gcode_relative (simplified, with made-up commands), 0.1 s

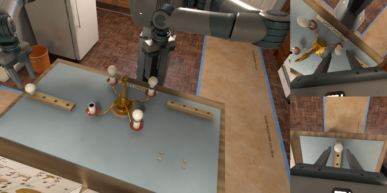R 636 -424 113, 0 0 -100, -100 8 0, 62. L 446 108 193, 1 1 -100, -73 68 0, 62. Base. Camera 1111 212 757, -67 -13 -73, -30 95 10

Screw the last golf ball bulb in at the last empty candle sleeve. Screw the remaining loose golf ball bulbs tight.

T2 G91 G1 X-0.4 Y0.1 Z0.0 A0.0 B0.0 C0.1 S62.1
